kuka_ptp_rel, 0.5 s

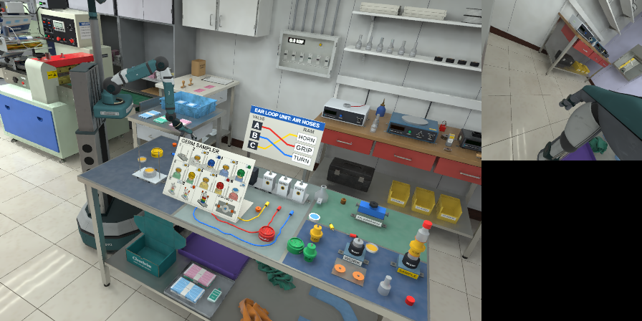R joints -7 57 120 -35 1, 530 77 776, 1 1 -100, 99 12 1, 89, tips 15 -5 125, 24 97 127, 6 101 126. Torso joints 701. Base. Camera 637 -2082 1786, 12 88 -47, 99 -9 9

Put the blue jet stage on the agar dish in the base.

PTP_REL {A1 10.67, A2 -4.36, A3 -5.53, A4 9.52, A5 6.34}
GRIP(85.4)
SET_thumb({thumb_x 0.1, thumb_y 4.1, thumb_z 1.0})
SET_index({index_x -0.5, index_y 2.3, index_z 0.8})
SET_middle({middle_x -0.1, middle_y -4.4, middle_z -0.2})
